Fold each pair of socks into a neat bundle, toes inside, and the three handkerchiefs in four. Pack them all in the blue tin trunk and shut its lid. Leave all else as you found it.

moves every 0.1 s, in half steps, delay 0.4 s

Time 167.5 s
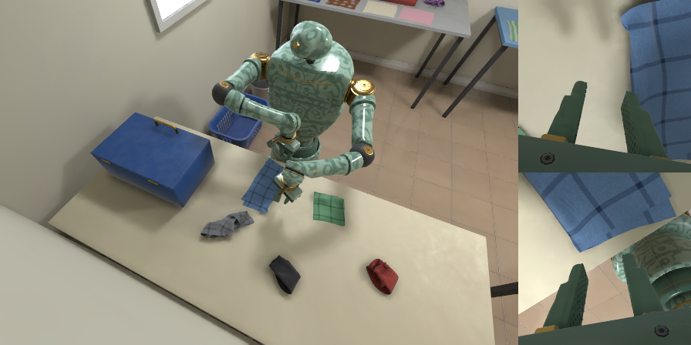C557 R531721417505600498434505575035e465654446 L527721363491599505439491579035e599676386

R458498505501528489500 L501500507495534504500
R459500499502530486500 L502500509495534504500
R458500492502532486500 L503500510498534504500
R459502486503532488500 L503502513498532504500
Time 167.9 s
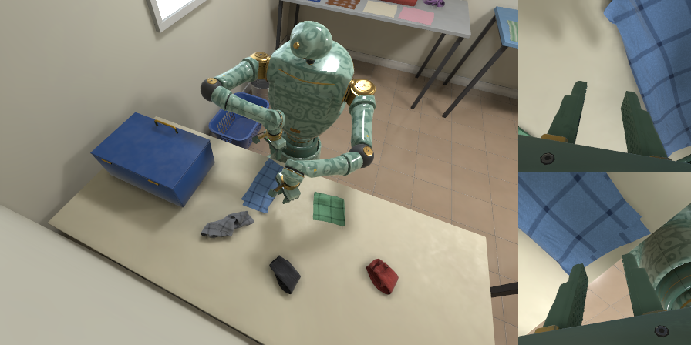C557 R520721419512599495448511585035e452656455 L527721363491599505462492592035e599677386

R461502482503532488500 L502504516498532504500
R464504480503534488500 L504504518497534502500
R469504476502534486500 L505504519497534502500
R475504471502532486500 L503506520495534504500
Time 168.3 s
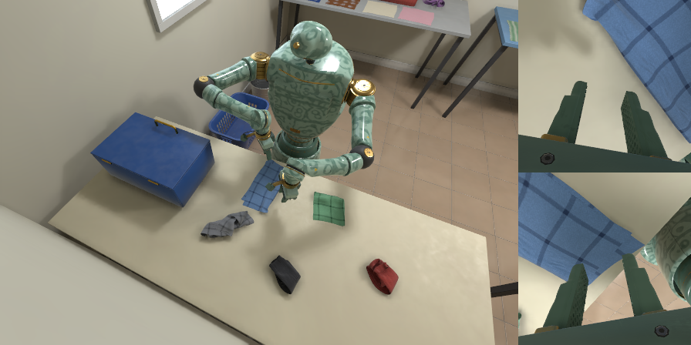C557 R510721418521598492473513595035e441661466 L527721365489599505489494599035e600680386

R481506469503532488500 L503506520497532505500
R488508469504534489500 L503508520498528504500
R494512467504534489500 L500510523498526501500
R497518464505534491500 L495516526498524501500
